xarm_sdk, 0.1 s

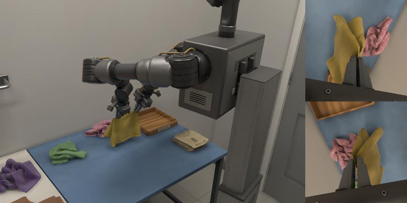R 558 -56 1004, 44 4 -90, -89 19 -42, 6. L 580 68 1003, 39 -19 -90, 90 -14 42, 3. Base. Camera -455 1086 1755, 56 -71 -41, -77 -63 4
right.set_servo_cartesian([557.8, -55.6, 1004.0, -154.9, 6.8, -99.0])
right.set_gripper_position(47)
left.set_servo_cartesian([580.1, 67.5, 1003.4, 155.0, 6.9, 78.1])
left.set_gripper_position(22)
base.move(0.0, 0.0, 0.0)

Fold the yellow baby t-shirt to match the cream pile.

right.set_servo_cartesian([558.9, -56.0, 988.8, -154.7, 7.1, -99.2])
right.set_gripper_position(58)
left.set_servo_cartesian([582.2, 66.8, 988.2, 154.9, 6.9, 78.1])
left.set_gripper_position(9)
base.move(0.1, 0.0, 0.0)
